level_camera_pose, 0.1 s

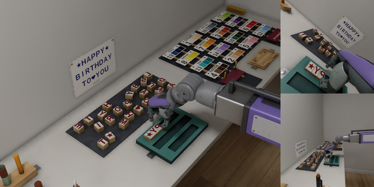R 43 891 923, -1 100 0, -76 0 65, 17, tips 15 21 122, 15 73 123, 7 34 82, -9 31 75, -18 31 67. Base. Camera 1743, -1 64 77, 100 2 0
R511723481499600500424500565017t500500500i500500500m500500500r500500500l500500500 B500500500

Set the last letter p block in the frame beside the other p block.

R504720489500600500427500568018m499502503r500500502l500501504
